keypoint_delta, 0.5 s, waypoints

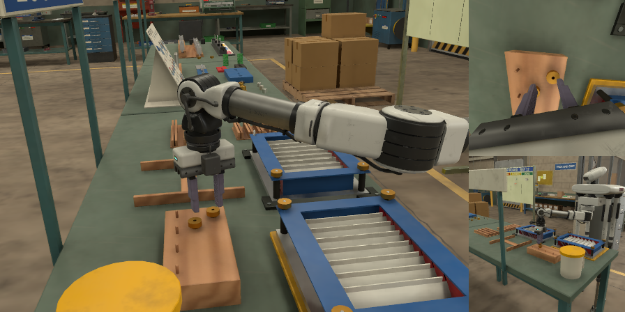R -69 400 790, 0 100 0, 91 0 42, 40. Base. Camera 488, -1 36 93, 100 3 0

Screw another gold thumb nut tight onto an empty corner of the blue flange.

R509504512519501477480501523 B500500500
